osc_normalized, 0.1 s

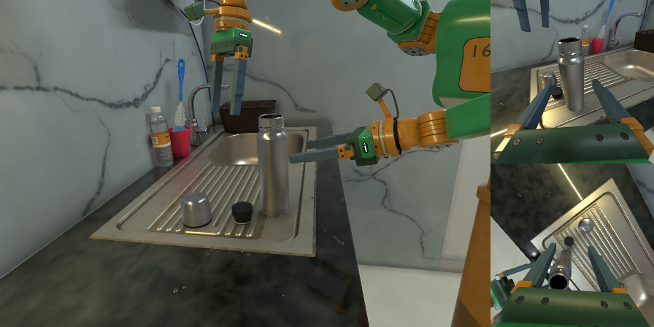R 496 -304 249, 22 3 -97, 9 -100 -1, 64. L 366 -221 150, 44 -86 -26, -89 -46 1, 80. Camera 743 213 342, -45 -82 -35, -86 50 -7

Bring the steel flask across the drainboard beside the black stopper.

[0.000, 0.000, 0.000, 0.000, 0.000, 0.000, -0.60, 0.011, -0.015, -0.001, 0.000, 0.000, 0.000, -1.00]
